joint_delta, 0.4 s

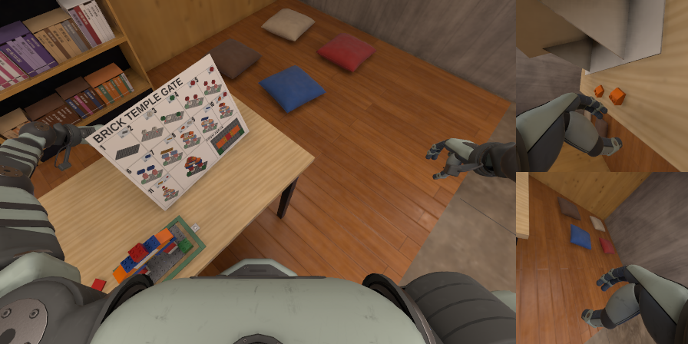R joints 135 102 63 123 77 17 -61, 390 -442 938, -1 0 -100, 98 -18 -1, 44, tips 13 11 104, 20 67 105, 5 68 105, -8 34 55. L joints 79 52 35 32 -26 -48 -109, 573 516 784, 37 18 -91, -43 90 1, 45, tips 12 -11 104, 20 -68 105, 5 -68 105, -8 -34 55. Torso joints 706. Base. Head 0 62. Camera 116 0 1422, 47 0 -88, 0 -100 0

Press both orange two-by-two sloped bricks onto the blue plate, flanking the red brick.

R500500500500500500501499t500500500i500501500m500500500r500500500 L651499334714493645498499t500500500i500499500m500500500r500500500 B500500500
